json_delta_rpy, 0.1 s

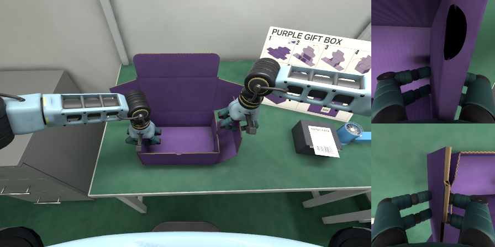R 438 -161 128, 0 8 -100, -1 100 8, 0, tips 19 -8 106, 19 7 107, -19 7 106, -19 -8 107. L 437 153 24, 0 8 -100, -3 100 8, 4, tips 19 11 108, 19 -9 108, -19 -9 108, -19 11 108. Base. Head 0 57. Camera 121 -2 641, 54 0 -84, 0 -100 0

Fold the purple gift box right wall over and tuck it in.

{"right": {"position": {"x": -0.2, "y": 15.1, "z": 2.1}, "rotation": {"roll": -0.9, "pitch": 0.0, "yaw": 0.0}}, "left": {"grip": 0.00}}
